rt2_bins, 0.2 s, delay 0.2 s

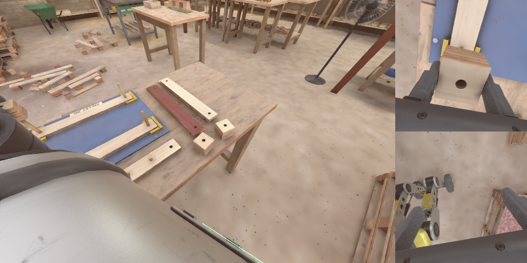R 262 -385 312, 0 0 -100, 0 -100 0, 110. L 89 740 139, 0 0 -100, -35 -94 0, 54. Base. Head 29 52. Camera 106 36 435, 54 30 -78, 48 -88 0

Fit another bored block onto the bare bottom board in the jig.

0 128 128 128 128 128 128 0 128 128 115 128 128 128 152 128 128 128 128 128
